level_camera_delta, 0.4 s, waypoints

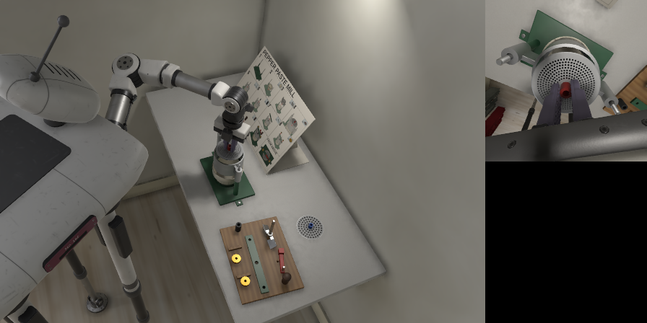R 57 1118 924, -1 100 -1, 89 0 -45, 15. Camera 1304, 7 79 61, 100 -9 0

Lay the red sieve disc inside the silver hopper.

R500505501500500500485
